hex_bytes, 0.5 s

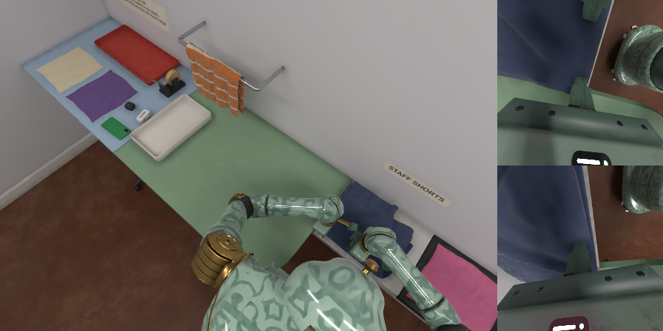R 373 1071 296, -7 97 23, -66 13 -74, 0. L 287 1074 360, 20 98 3, -65 15 -74, 0. Base. Camera 1129, 0 86 51, 100 1 0

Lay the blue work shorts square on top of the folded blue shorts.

80680481F800800800FF07F9803828800800800FFF800800800
